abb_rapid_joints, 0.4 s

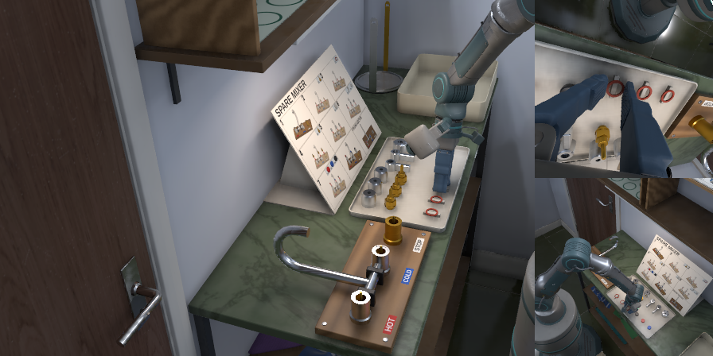R joints 10 30 116 16 46 -53, 472 -27 23, -14 22 -97, -49 83 26, 26. Torso joints 142. Base. Camera -363 1015 924, 70 -45 -55, -58 -81 -8
MoveAbsJ [9.9,29.6,115.9,16.1,45.5,-52.8], vmax, fine, tool0;
g_MoveTo 26.2;
Set_torso [141.7];
Set_base [0.0,0.0,0.0];

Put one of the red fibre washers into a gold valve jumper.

MoveAbsJ [9.6,27.6,115.7,15.6,47.6,-51.8], vmax, fine, tool0;
g_MoveTo 0.0;
Set_base [0.2,-0.2,0.0];
